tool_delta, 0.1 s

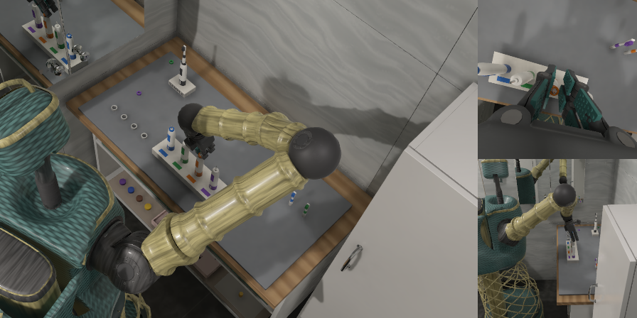R 81 1515 1056, 21 95 22, 72 0 -70, 16. Base. Camera 1688, 10 82 56, 99 -13 0

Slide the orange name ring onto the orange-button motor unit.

R499499503500500500484 B500500500
